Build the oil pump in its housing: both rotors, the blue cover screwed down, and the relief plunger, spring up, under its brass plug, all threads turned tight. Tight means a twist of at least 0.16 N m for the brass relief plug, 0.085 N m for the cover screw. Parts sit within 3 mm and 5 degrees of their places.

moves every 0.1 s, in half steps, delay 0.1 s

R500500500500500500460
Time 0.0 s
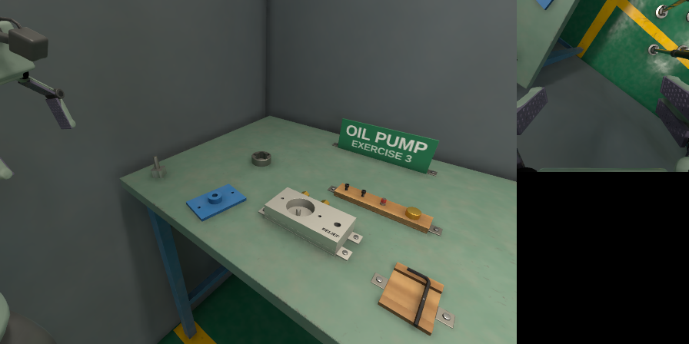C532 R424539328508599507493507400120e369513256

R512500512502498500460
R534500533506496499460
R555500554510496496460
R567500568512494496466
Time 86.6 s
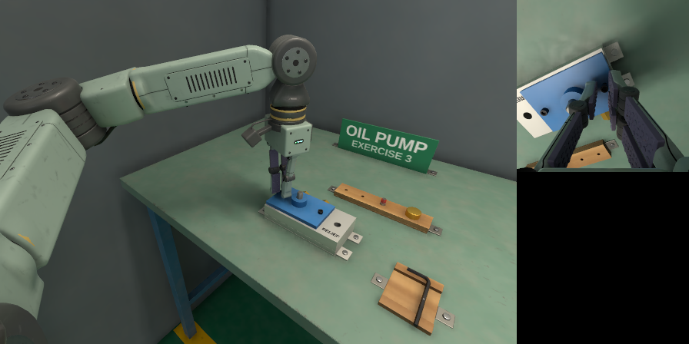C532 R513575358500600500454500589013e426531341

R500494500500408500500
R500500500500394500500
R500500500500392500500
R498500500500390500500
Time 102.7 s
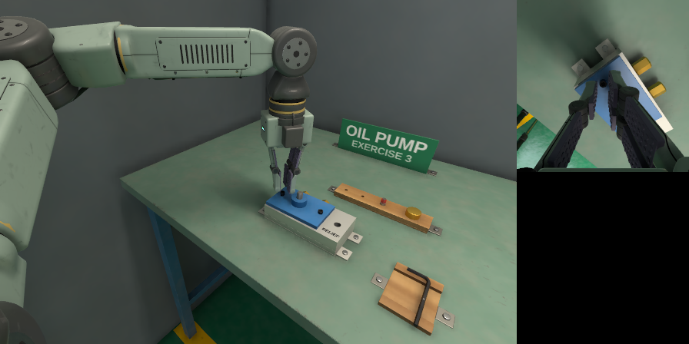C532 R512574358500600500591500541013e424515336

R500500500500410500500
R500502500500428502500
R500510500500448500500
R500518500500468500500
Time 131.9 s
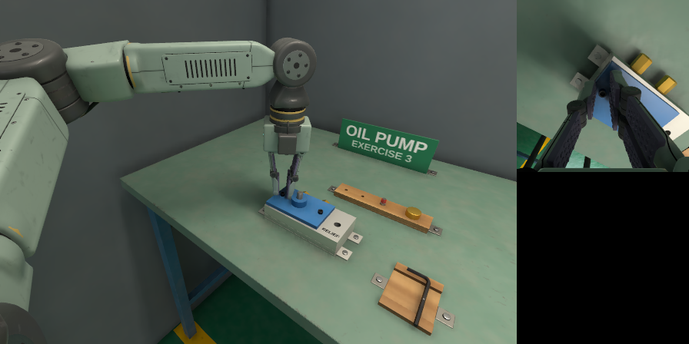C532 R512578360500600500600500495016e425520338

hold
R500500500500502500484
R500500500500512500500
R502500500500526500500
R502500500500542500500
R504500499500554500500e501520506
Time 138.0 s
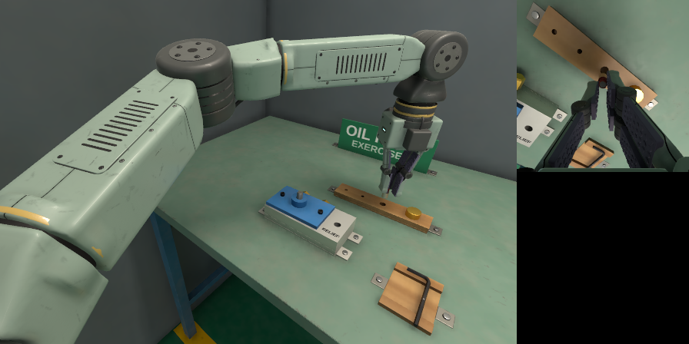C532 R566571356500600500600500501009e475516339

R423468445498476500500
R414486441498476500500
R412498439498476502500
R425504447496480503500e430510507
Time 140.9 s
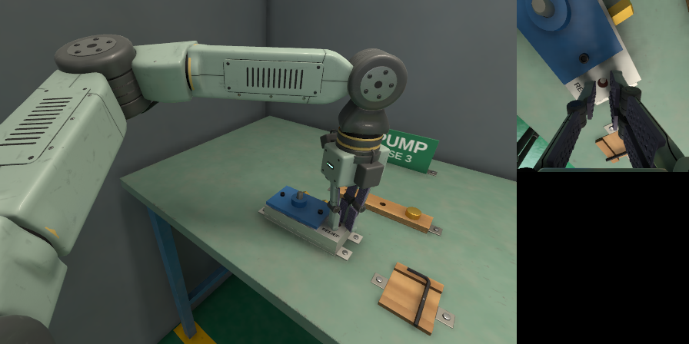C532 R537580337500600500595500531016e447519342

hold
R500474500
R504446501500498500500
R528436508500494500500
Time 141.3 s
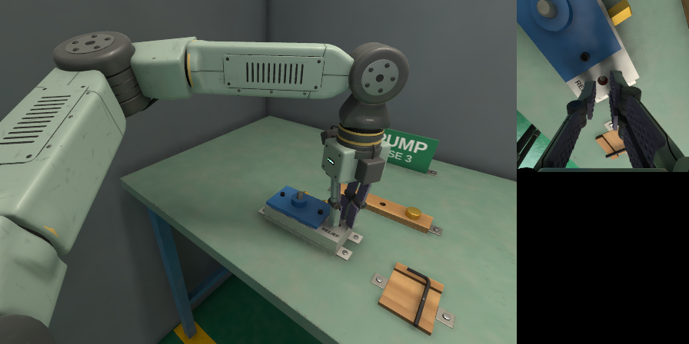C532 R537574337500600500595500532016e447517342

R555444518500490500522
R579468526500486500500
R593490528500484500500
R598500529502484500500
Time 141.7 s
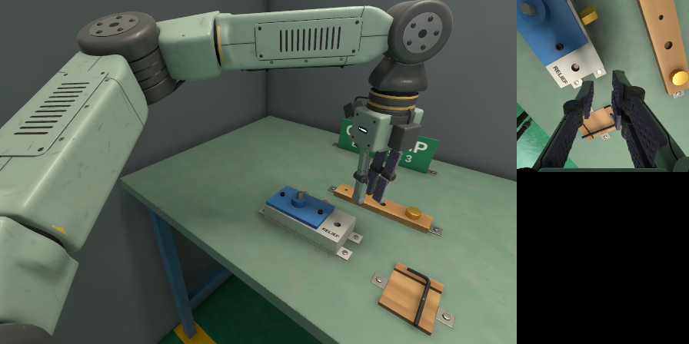C532 R553567342499600499591501541029e463514340

R598504529502486500500
R598516529502486498500
R591530528502484498500
R572542523502486498500
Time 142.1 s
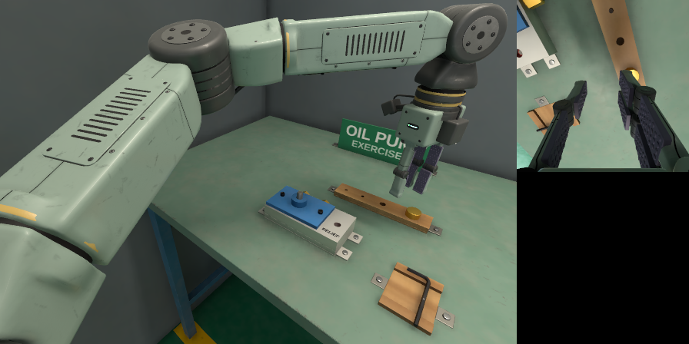C532 R575571348499600499586501552038e484517336

R547550517502490498500
R524546510502492500500
R509534505502494500500
R502524502
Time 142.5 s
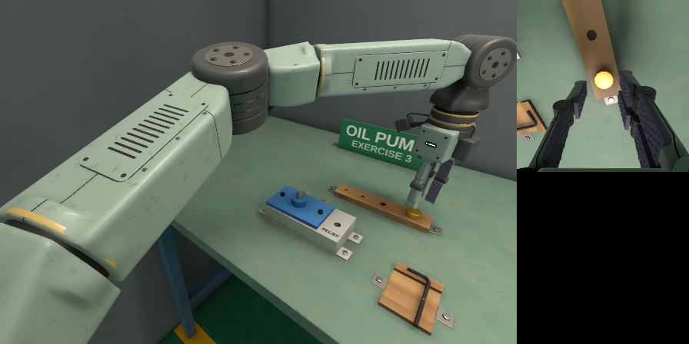C532 R580578350499600500583501556038e491522335

R500514500
hold
hold
hold
R500512500500498500500
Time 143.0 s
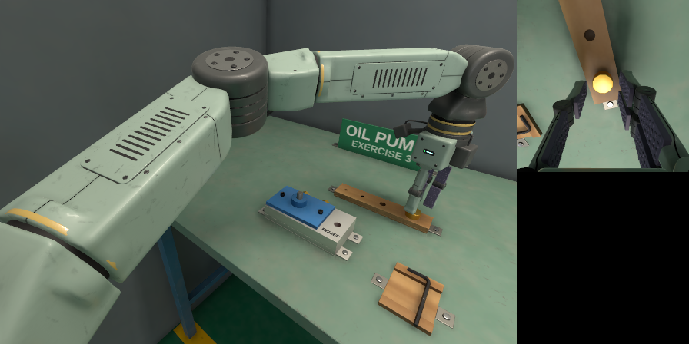C532 R580580350500600500583500556038e491523336

R500522500
R500522500
R498512500
R498504500
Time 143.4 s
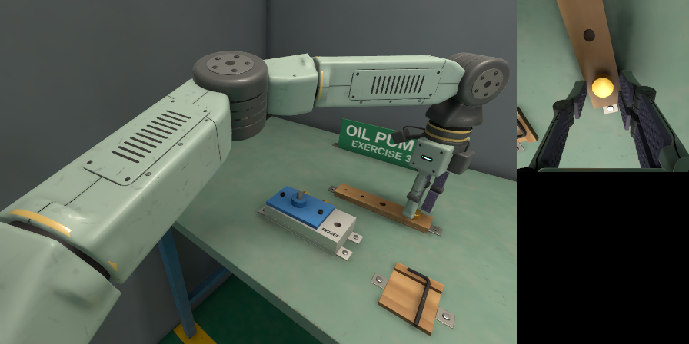C532 R580584350500600500582500557038e491524336

hold
R500500500500500500478
hold
hold
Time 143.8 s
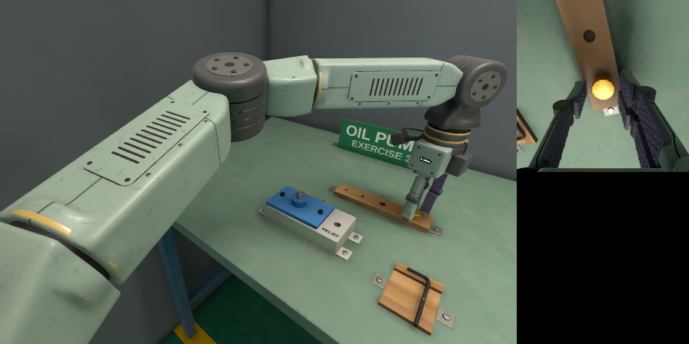C532 R580584350500600500582500557032e490524336

hold
hold
hold
hold
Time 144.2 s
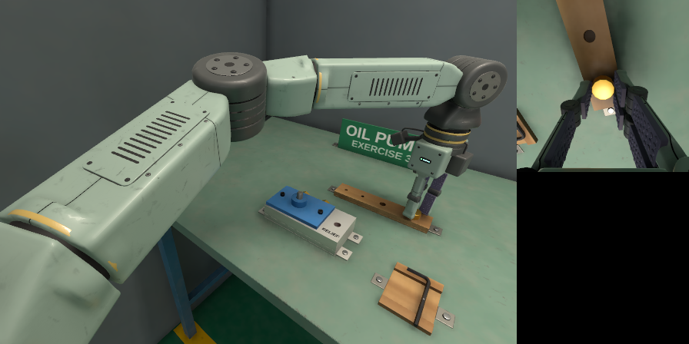C532 R580584350500600500582500557026e490524336

hold
hold
hold
R500474500500496500500
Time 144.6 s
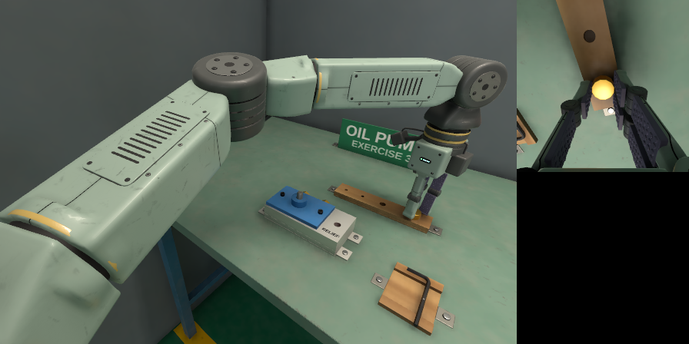C532 R580584350500600500582500557025e490524336

R498448498500490500500e499484496
R483428493500486498500e486470500
R462426490500482500500
R437444484500480500500
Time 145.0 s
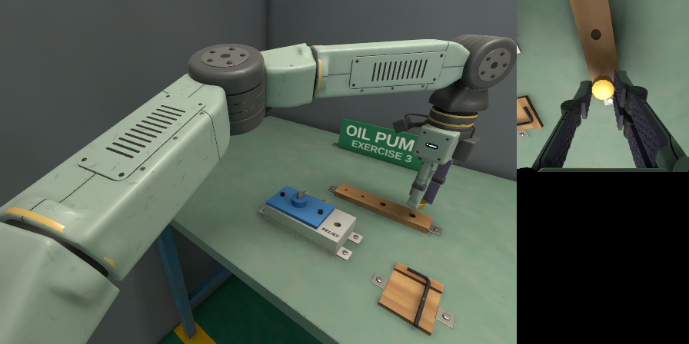C532 R576571349500600500576499565025e486518336

R415466477498480500500
R407488474498480500500
R405496474498480502500
R403500473498480502500
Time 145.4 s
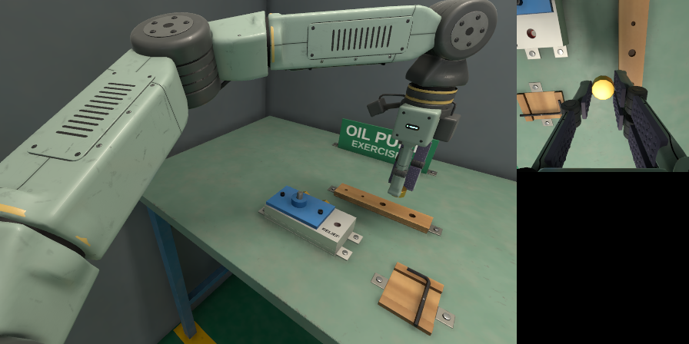C532 R559566344501600501567499574025e466512339

R407502472498480500500
R417510476498482500500
R437514484498486502500
R458522488498490502500
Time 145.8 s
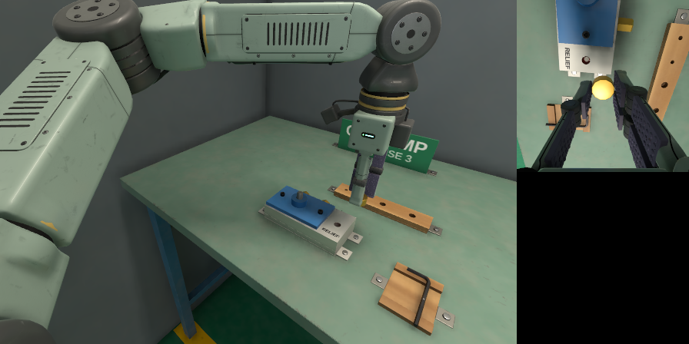C532 R541567339501600501556499583025e449509339

R479522493498494500500e481514505
R491520497498496500500
R498512500
R500506500500498500500
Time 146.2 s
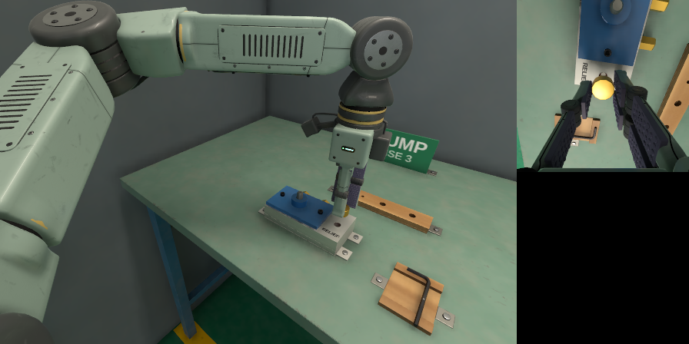C532 R536572338500600500552500585025e446511339

hold
hold
hold
R500510502
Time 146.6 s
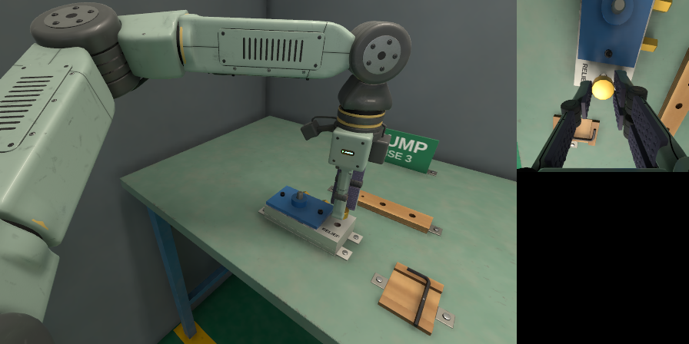C532 R536572338500600500552500586025e446511339

R498518502
R498522500
R500518500
R502512500
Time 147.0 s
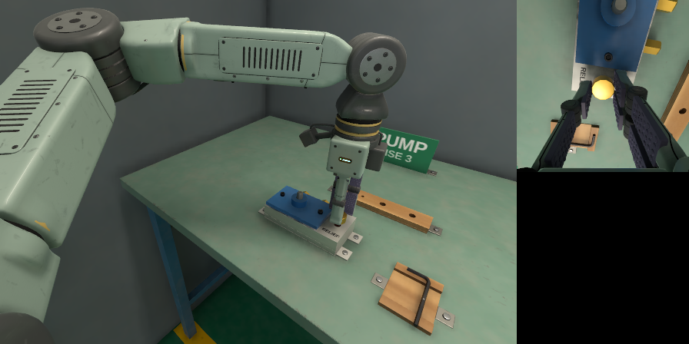C532 R536576338500600500552500586025e446513340

R500508500
hold
R500502500
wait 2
R500502500500520500500
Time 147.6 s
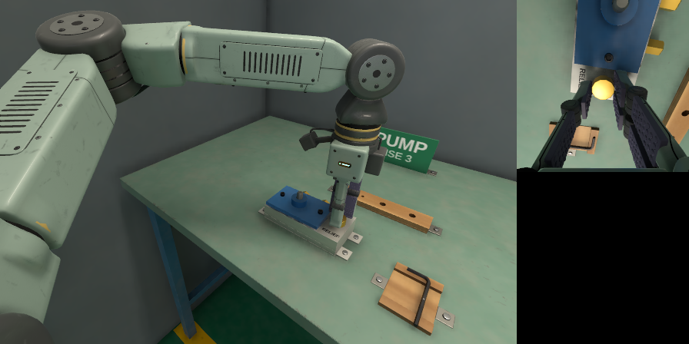C532 R536577338500600500552500586025e446513340

R500502500500546500500
R500502500500572500500
R500502500500592500500
R500502500500604500500
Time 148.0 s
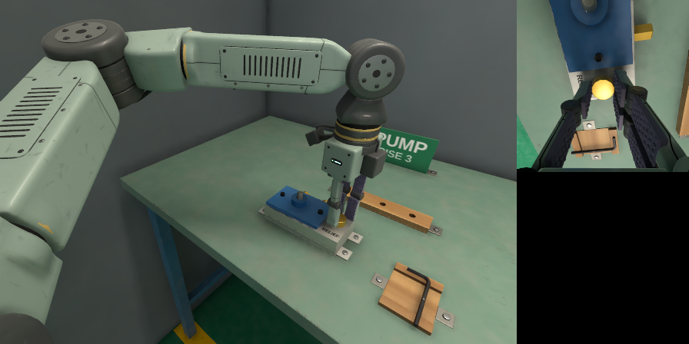C532 R536577338500600500586500551025e446517342

R500502500500604500500
R500502500500602500500e504534510
R500502498500604500500
R500502498500604500500
